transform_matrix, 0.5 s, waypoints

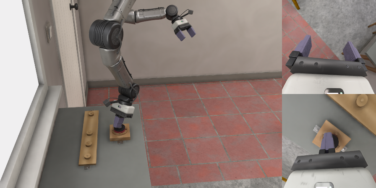R -123 -435 61, -35 -34 -87, -71 71 0, 0. L 314 130 264, 47 -60 -64, -75 -65 6, 94. Base. Camera -108 -1610 911, 7 86 -51, 100 -9 -1
right matrix: -0.615 -0.707 -0.348 -0.123 -0.618 0.707 -0.343 -0.435 0.489 0.004 -0.872 0.061; gripper: 0.000
left matrix: 0.457 -0.753 0.473 0.314 -0.453 -0.655 -0.605 0.130 0.765 0.062 -0.641 0.264; gripper: 0.094
base: 0.000 0.000 0.000

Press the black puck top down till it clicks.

right matrix: -0.616 -0.706 -0.349 -0.118 -0.616 0.708 -0.345 -0.429 0.491 0.003 -0.871 0.083
left matrix: 0.457 -0.753 0.473 0.314 -0.455 -0.655 -0.604 0.131 0.764 0.061 -0.642 0.264
